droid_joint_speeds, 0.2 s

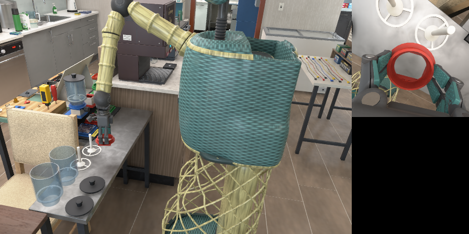R joints 120 14 22 118 -82 -25 71, 599 -123 117, 0 2 -100, 18 -98 -2, 85. Torso joints 728. Base. Camera 126 1157 952, 6 -88 -46, -99 -10 4

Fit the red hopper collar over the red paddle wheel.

[0.19, 0.53, -0.15, 0.00, 0.21, -0.14, -0.60, 0.33, 0.009, 0.000, 0.000, 0.00]
